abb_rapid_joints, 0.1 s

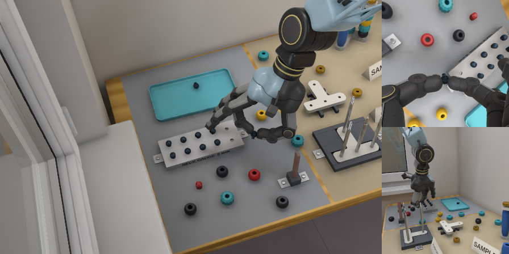R joints 13 38 35 118 3 28 -44, 586 259 848, -8 37 -92, 54 79 27, 7, tips 0 -17 158, 30 95 176, 0 14 161, -30 94 176. Torso joints 447. Base. Camera -47 462 1715, 62 -6 -78, -19 -98 -8
MoveAbsJ [12.8,38.1,35.5,117.9,3.0,28.0,-44.3], vmax, fine, tool0;
g_MoveTo 7.3;
Set_thumb [0.0,-16.7,158.1];
Set_index [30.3,94.8,175.9];
Set_middle [0.0,14.0,160.7];
Set_ring [-30.3,94.3,176.1];
Set_torso [447.1];
Set_base [0.0,0.0,0.0];

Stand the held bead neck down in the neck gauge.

MoveAbsJ [4.8,35.6,29.9,119.0,-3.0,22.4,-28.4], vmax, fine, tool0;
g_MoveTo 0.0;
Set_thumb [0.0,-8.7,153.1];
Set_index [30.3,95.2,175.8];
Set_middle [0.0,1.9,153.7];
Set_ring [-30.3,94.4,176.1];
Set_base [-0.2,0.0,0.0];
